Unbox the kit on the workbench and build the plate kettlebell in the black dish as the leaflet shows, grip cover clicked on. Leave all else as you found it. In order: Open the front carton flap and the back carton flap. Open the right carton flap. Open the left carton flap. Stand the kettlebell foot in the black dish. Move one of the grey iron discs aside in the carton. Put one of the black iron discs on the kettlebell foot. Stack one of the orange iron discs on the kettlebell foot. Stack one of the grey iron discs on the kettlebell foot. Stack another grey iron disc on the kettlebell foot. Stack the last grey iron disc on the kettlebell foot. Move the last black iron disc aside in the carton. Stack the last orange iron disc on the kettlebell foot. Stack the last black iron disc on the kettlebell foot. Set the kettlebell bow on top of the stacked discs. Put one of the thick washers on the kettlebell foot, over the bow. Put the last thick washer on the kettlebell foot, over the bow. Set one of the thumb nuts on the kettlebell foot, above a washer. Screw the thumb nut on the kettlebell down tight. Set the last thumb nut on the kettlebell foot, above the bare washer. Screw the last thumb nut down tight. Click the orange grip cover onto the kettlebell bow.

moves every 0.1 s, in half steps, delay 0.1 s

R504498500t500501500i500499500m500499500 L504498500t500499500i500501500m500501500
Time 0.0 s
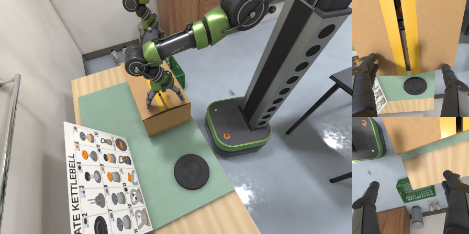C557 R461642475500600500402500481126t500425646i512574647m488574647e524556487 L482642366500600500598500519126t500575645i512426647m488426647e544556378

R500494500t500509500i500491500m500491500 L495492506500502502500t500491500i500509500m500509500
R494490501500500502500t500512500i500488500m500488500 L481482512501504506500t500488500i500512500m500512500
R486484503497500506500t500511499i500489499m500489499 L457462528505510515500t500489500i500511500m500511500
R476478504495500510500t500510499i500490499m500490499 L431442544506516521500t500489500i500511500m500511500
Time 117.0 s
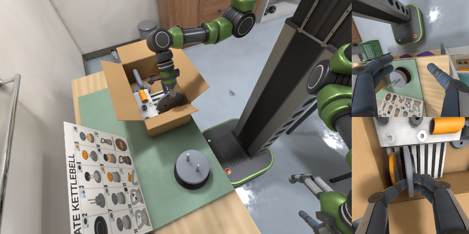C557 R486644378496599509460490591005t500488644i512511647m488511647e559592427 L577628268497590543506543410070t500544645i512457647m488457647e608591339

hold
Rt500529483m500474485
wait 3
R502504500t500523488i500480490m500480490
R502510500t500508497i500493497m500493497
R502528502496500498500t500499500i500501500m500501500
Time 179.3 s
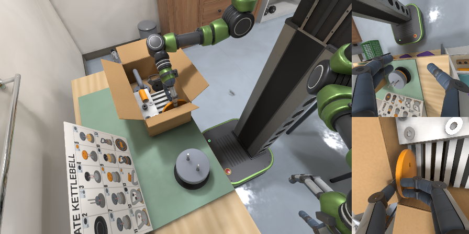C557 R489649374514594470462533586003t500471653i512491629m488491629e558592427 L577628268497590543506543410070t500544645i512457647m488457647e608591339

R495486508
R489490513500500500500
R488494517
R491498513
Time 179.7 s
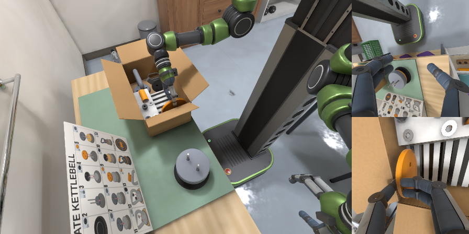C557 R488648375513595471462531587003t500471653i512491629m488491629e558592427 L578628268497590543506543410070t500544645i512457647m488457647e608591339

R495502510
R500502504
hold
hold
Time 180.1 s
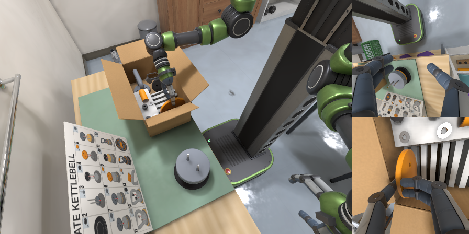C557 R487649376513595471462531587003t500471653i512491628m488491628e557592426 L577628268497590543506543410070t500544645i512457647m488457647e608591339

R502496500500500500500
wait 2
R502508502t500512498i500499501m500499501
R502514502t500501500i500499500m500499500
R501528506t500499499i500501500m500501500
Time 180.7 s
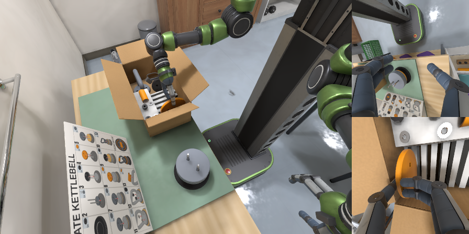C557 R487649376513595471462531587003t500471653i512491628m488491628e557592426 L578628268497590543506543410070t500544645i512457647m488457647e608591339

R499540508502500500500t500498499i500503500m500503500
R499548510t500498499i500504501m500504501
R497544510t500496497i500514508m500514508
R499532508t500494495i500528514m500528514
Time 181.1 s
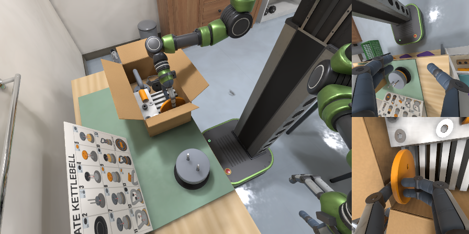C557 R487655377513595472462531587009t500468652i512494629m488494629e556592426 L578628268497590543506543410070t500544645i512457647m488457647e608591338

Rt500491494i500537514m500535514
Rt500493494i500533509m500533509
Ri500521505m500521505
Rt500500498i500509502m500510502
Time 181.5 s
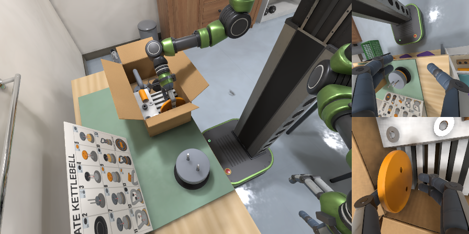C557 R486659377513595472462531587052t500459646i512529645m488528644e555592426 L578628268497590543506543410070t500544645i512457647m488457647e608591339

Rt500503501i500501501m500502501
Rt500505502i500485501m500485501
Ri500479496m500479496
Rt500498501i500478495m500478495
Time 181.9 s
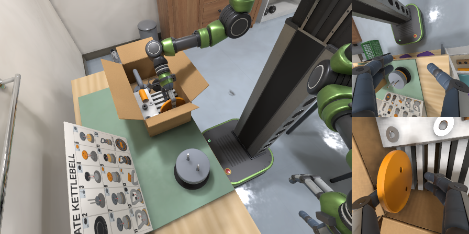C557 R486659377513595472462531587056t500460645i512534647m488534647e555592426 L578628268497590543506543410070t500544645i512457647m488457647e608591338

Rt500503500i500478492m500478492
Rt500504500i500480491m500480491
Rt500507499i500481489m500481489
Rt500506499i500482488m500482488
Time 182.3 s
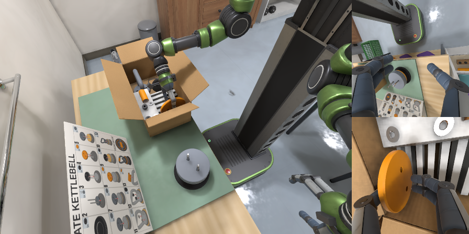C557 R486659377513595472462531587026t500463646i512506639m488506639e555592426 L578628268497590543506543410070t500544645i512457647m488457647e608591338

Rt500503500i500483487m500483487
Rt500499500i500488488m500488488
Rt500496500i500489487m500489487
Rt500496500i500489486m500489486
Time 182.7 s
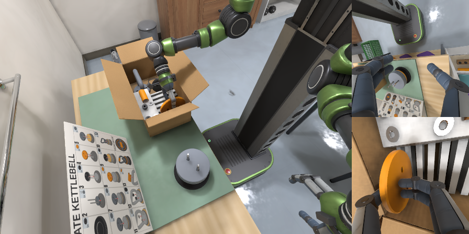C557 R486659377513595472462531587006t500464646i512487625m488487625e555592426 L578628268497590543506543410070t500544645i512457647m488457647e608591338

Ri500490485m500490485
Rt500502500i500493487m500493487
Rt500508500i500496491m500496491
Rt500513499i500500499m500500499
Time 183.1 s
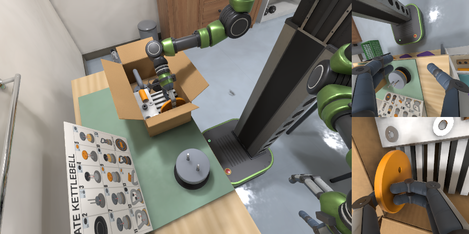C557 R486659378513595472462530587004t500457646i512478611m488478611e555592426 L577628268497590543506543410070t500544645i512457647m488457647e608591339

hold
R502496500
R502496500t500504499i500506511m500506511
Rt500505499i500509512m500508512
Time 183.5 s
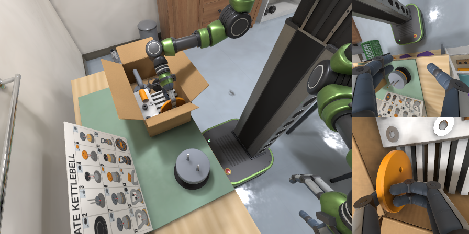C557 R486659377513595472462531587001t500461646i512479610m488479610e555592426 L578628268497590543506543410070t500544645i512457647m488457647e608591339

Rt500507499i500510513m500510513
Rt500507499i500508511m500508511
Ri500499501m500502506
Rt500501500i500493494m500494498
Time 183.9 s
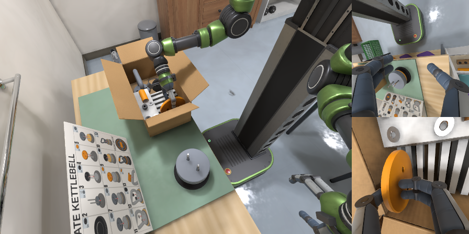C557 R487658377513595472462531587007t500466645i512490626m488490626e555592426 L578628268497590543506543410070t500544645i512457647m488457647e608591339

Rt500495501i500492491m500493492
Rt500493501i500489485m500489486
Rt500494501i500489484m500489485
Rt500497500i500491486m500491485
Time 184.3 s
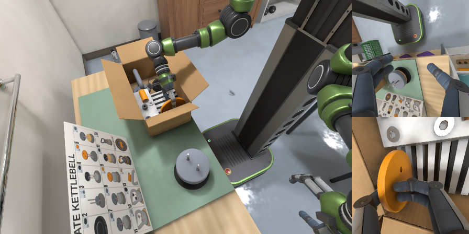C557 R487659377513595472462531587005t500459646i512481614m488482617e555592426 L578628268497590543506543410070t500544645i512457647m488457647e608591338

Rt500503500i500495494
Rt500511499i500500505m500499496
Ri500507512m500504507
hold
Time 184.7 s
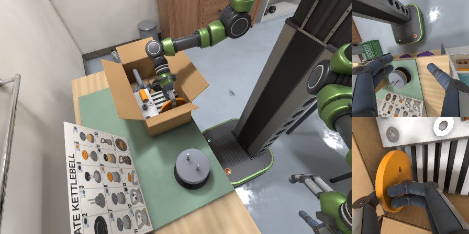C557 R486658377512595472462531587002t500458646i512477608m488477608e555592426 L578628268497590543506543410070t500544645i512457647m488457647e608591338

Ri500510513m500509513
Ri500510512m500510513
Ri500508510m500509512
Ri500498499m500505508
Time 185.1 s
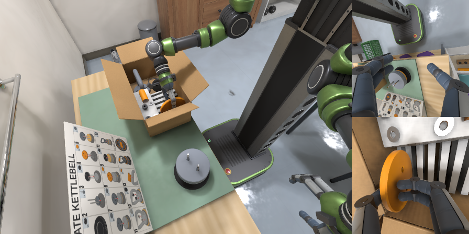C557 R487658377513595472462531587006t500464645i512488624m488487622e555592426 L578628268497590543506543410070t500544645i512457647m488457647e608591339

Ri500494493m500497500
Ri500490487m500493494
Ri500488485m500493492
Ri500489484m500493490
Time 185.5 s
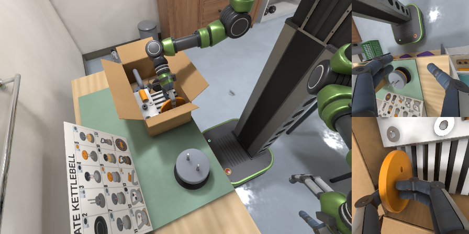C557 R487658377513595472462531587004t500464646i512484619m488486623e555592426 L578628268497590543506543410070t500544645i512457647m488457647e608591338

Ri500490486m500493489
R500498502i500491490m500494488
Ri500494498m500495490
hold
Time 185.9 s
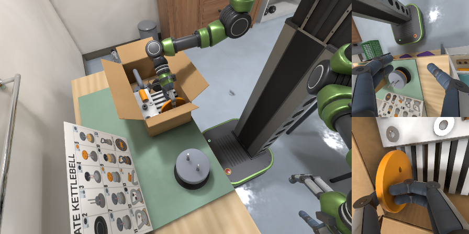C557 R486659377513595472462531587002t500460646i512478610m488480611e555592426 L578628268497590543506543410070t500544645i512457647m488457647e608591338

R502498502
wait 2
Rt500506500i500503510m500504510
R502498500t500509499i500505510m500506511
Rt500512499i500507512m500508513
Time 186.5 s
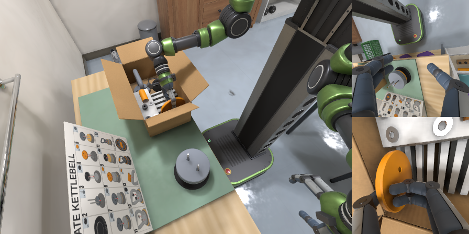C557 R486659378512595472462531587003t500459646i512479612m488480612e555592426 L578628268497590543506543410070t500544645i512457647m488457647e608591339

Rt500514498i500506510m500507511
Rt500513498i500502507m500504508
Ri500496502m500498503
hold
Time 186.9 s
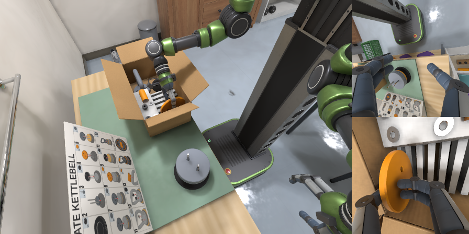C557 R486658377513595472462531587005t500465645i512487625m488488625e555592426 L578628268497590543506543410070t500544645i512457647m488457647e608591338

hold
Rt500497500
Rt500496500
hold
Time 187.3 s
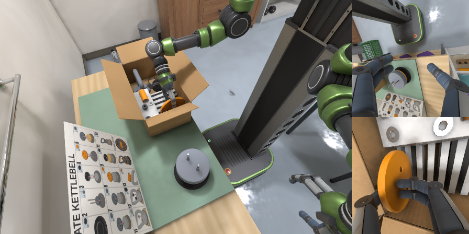C557 R486659378513595472462531587006t500462646i512484626m488486626e555592426 L578628268497590543506543410070t500544645i512457647m488457647e608591338

Ri500496497m500498498
Rt500504499i500496495
Rt500507499i500495494
Rt500509500i500501495m500498493
Rt500511500i500503496
Rt500512500i500503496m500498492
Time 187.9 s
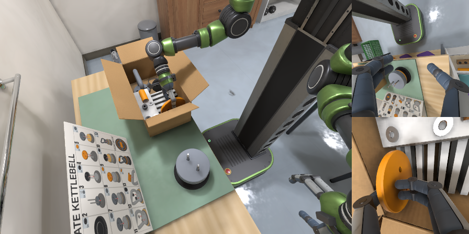C557 R486659378513595472462531587005t500462645i512484622m488484622e555592426 L578628268497590543506543410070t500544645i512457647m488457647e608591338

Ri500501495m500496491
Ri500497492m500494489
Rt500507499i500494490m500492489
hold
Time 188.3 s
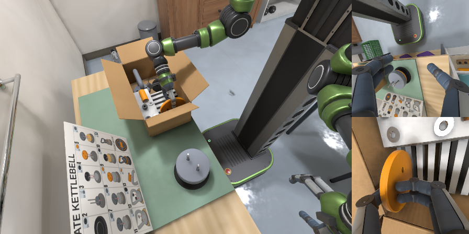C557 R486658377513595472462531587003t500465646i512485616m488484615e555592426 L578628268497590543506543410070t500544645i512457647m488457647e608591339

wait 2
Rt500500499i500500506m500501506
Rt500499499i500499506m500502508
Rt500500498
Rt500503498i500499505m500503508
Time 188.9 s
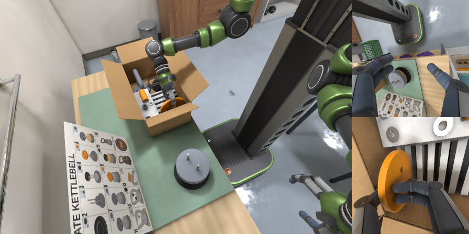C557 R486659378513595472462531587004t500461646i512482616m488482616e555592426 L578628268497590543506543410070t500544645i512457647m488457647e608591338

Rt500505499i500499505m500501502
Rt500511500m500499498
Rt500520501i500499501m500498496
Rt500519500i500498496
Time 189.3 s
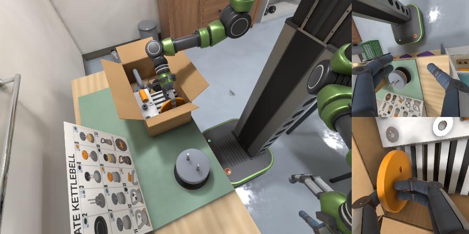C557 R486659378512595472462531587005t500461645i512483621m488484621e555592426 L578628268497590543506543410070t500544645i512457647m488457647e608591339

Ri500497492m500498495
Ri500494490m500495491
Ri500492488m500492488
Ri500490486m500490487
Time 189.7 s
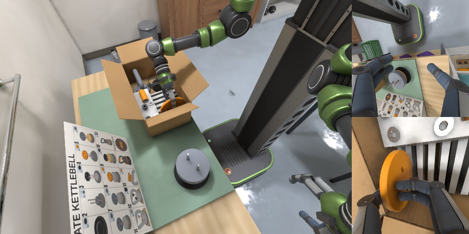C557 R487658377513595472462531587003t500465647i512485620m488485619e555592426 L578628268497590543506543410070t500544645i512457647m488457647e608591338

hold
hold
Ri500500505m500499505
Ri500500506m500500506
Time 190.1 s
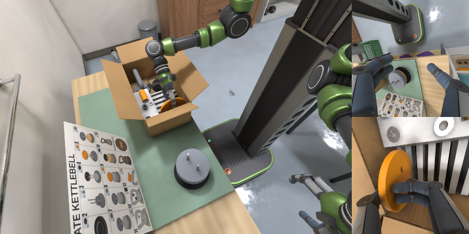C557 R486658377513595471462531587001t500464647i512482613m488482614e555592426 L578628268497590543506543410070t500544645i512457647m488457647e608591338

Rm500499506
Ri500499506
Rm500498504
Ri500497503m500496502
Rt500523498i500495500m500495499
Ri500494496m500493495
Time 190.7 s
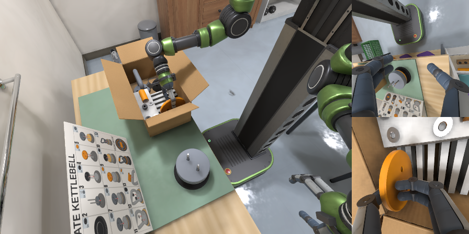C557 R486658378513595472462531587003t500464647i512484621m488484621e555592426 L578628268497590543506543410070t500544645i512457647m488457647e608591338

Ri500492493m500492492
Ri500491489m500491487
Ri500490486m500490486
Ri500489485m500489485
Ri500488484m500489484
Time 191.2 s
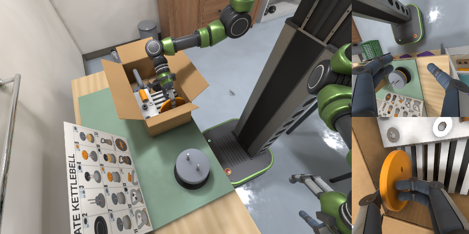C557 R486658378512595472462531587003t500464649i512485621m488484620e555592426 L578628268497590543506543410070t500544645i512457647m488457647e608591338

hold
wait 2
Rt500527496i500498500m500499504
Ri500497500m500499506
Rm500498505
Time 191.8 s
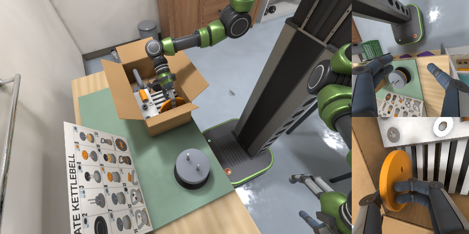C557 R486658377513595472462531587002t500465649i512484618m488484615e555592426 L578628268497590543506543410070t500544645i512457647m488457647e608591338

Ri500494499m500496503
Ri500491498m500494502
Ri500489497m500492500
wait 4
R504474498
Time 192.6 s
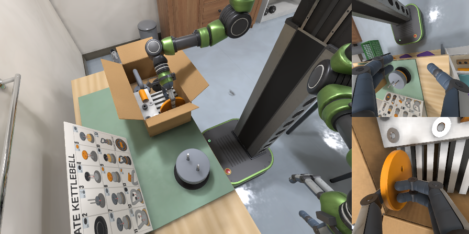C557 R486658378512595472462531587002t500464650i512484619m488483617e555592426 L578628268497590543506543410070t500544645i512457647m488457647e608591338

R504440498
R502406496502498502500
R500384498507496507500
R504396496519494510500
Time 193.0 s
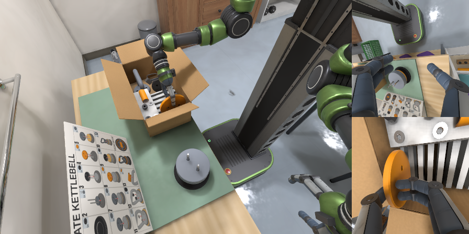C557 R486649377512596474461529588004t500463650i512484623m488484621e557592426 L577628268498590543506543410070t500544645i512457647m488457647e608591338

R505406494531492515500
R505426490538490520500
R503438488540488522500
R503448486538486522500
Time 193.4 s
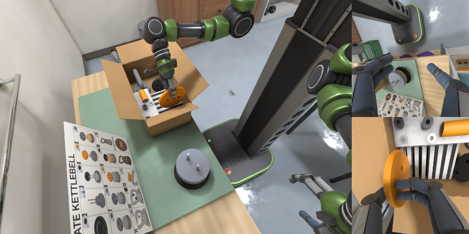C557 R487636377504600491455509589004t500463650i512484623m488484622e558592426 L578627268497590543506543410070t500544645i512457647m488457647e608591339

R504450484536484524500
R504450482534480525500
R504452482532476525500
R502454480532472525500
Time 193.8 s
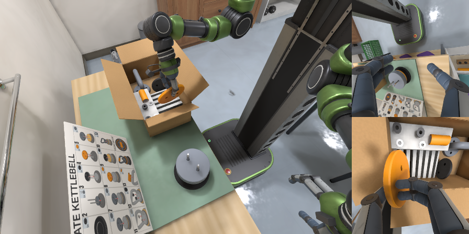C557 R486629375490599513447484583004t500463650i512484624m488484622e556592425 L577628268497590543506543410070t500544645i512457647m488457647e608591339

R502456478530470527500
R502458476527470529500
R504460476523472532500
R507464475521470532500
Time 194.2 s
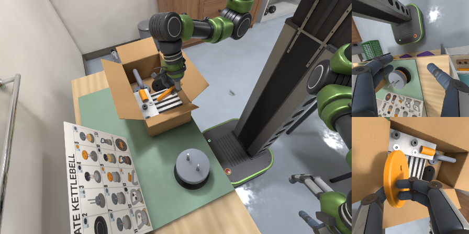C557 R486623372471592526439461569004t500462651i512484624m488484622e554592422 L577628268497590543506543410070t500544645i512457647m488457647e608591339

R511466471521468532500
R513470465521466530500
R516474461519464528500
R518480456520462524500i500499493m500499494
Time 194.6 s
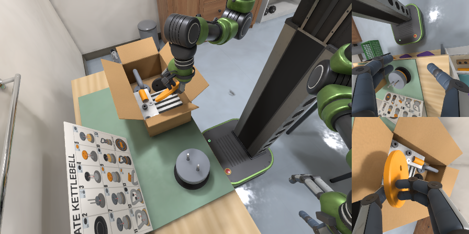C557 R486618367450581530437442552004t500462651i512484624m488484622e555592422 L578628268497590543506543410070t500544645i512457647m488457647e608591339

R523484452520462522500i500500494m500498493
R525488448518460524500m500498492
R527492446514460523500t500526495i500495491m500493489
R530496443510458525500t500526495i500491487m500490485
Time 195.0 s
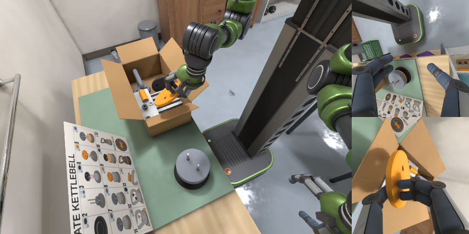C557 R489616358434571525436429530004t500466650i512488622m488487620e555592421 L577628268497590543506543410070t500544645i512457647m488457647e608591339

R532500441508458525500i500488484m500489486
R534502439505458527500
R534502439505458527500
R536504435503458526500i500497502m500497504
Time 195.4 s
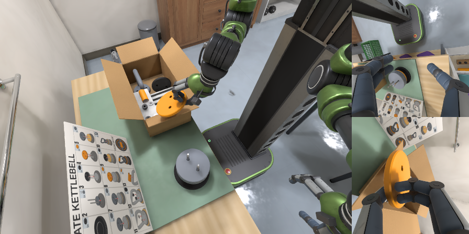C557 R493617348420559511442420512003t500464651i512484616m488484615e557592422 L578628268497590543506543410070t500544645i512457647m488457647e608591339

R539508433503456526500i500496503m500496503
R541514430501456528500i500494502m500494502
R543520428499458528500i500493501m500493501
R548528424497458530500i500492496m500492498
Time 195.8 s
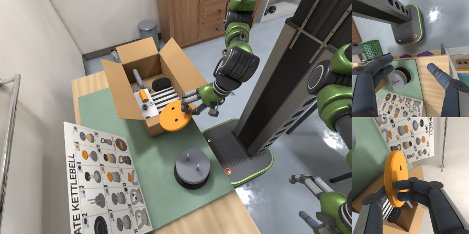C557 R499619336412547491453412498005t500461651i512484621m488484620e558592423 L578628268497590543506543410070t500544645i512457647m488457647e608591339

R552534421495460530500i500492492m500491495
R557542415493460531500
R557548413491460531500
R554562417491462529500
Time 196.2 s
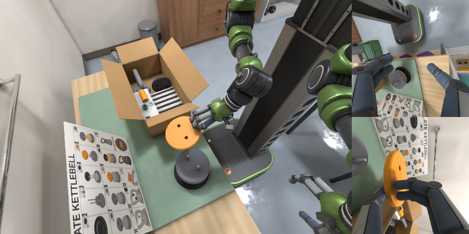C557 R507625322410531471470405491005t500460651i512482621m488482621e559592423 L578628268497590543506543410070t500544645i512457647m488457647e608591339

R549574426492466523500
R538584445494474516500
R523582466495480508500
R512558485
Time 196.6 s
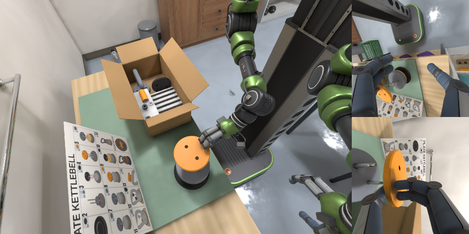C557 R514637310413519454484402491005t500460651i512482621m488482621e559592419 L578628268497590543506543410070t500544645i512457647m488457647e608591339

R504530496
hold
hold
hold
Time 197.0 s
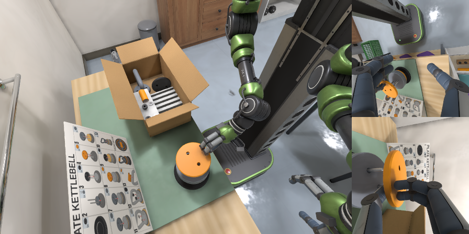C557 R515644308415518450484402491005t500459651i512482621m488482621e559591417 L578628268497590543506543410070t500544645i512457647m488457647e608591339

hold
R503500506495500512500
R507508511492498517500
R509518511492498517500
R507524509
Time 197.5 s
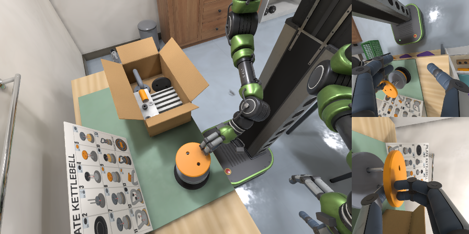C557 R515644308415515450488401492005t500459651i512482621m488482621e559591417 L578628268497590543506543410070t500544645i512457647m488457647e608591339

R504530504
R502536502
R502540502
R502538502
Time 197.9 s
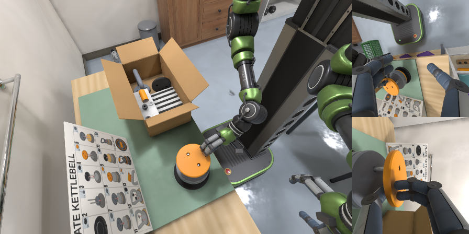C557 R516650309414510449492401494005t500459651i512482621m488482621e559591415 L578628268497590543506543410070t500544645i512457647m488457647e608591339

R502526504
hold
hold
hold
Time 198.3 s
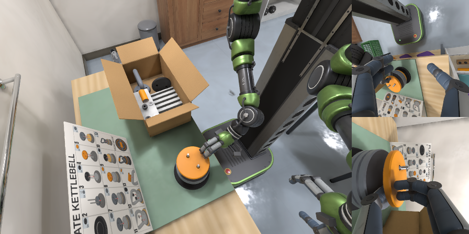C557 R515655309414510449492401494005t500459651i512482621m488482621e560591412 L578628268497590543506543410070t500544645i512457647m488457647e608591339

hold
hold
R511498509t500513498i500516516m500515515
R523498514t500480495i500530525m500529524
R542500526t500484496i500524521m500524520
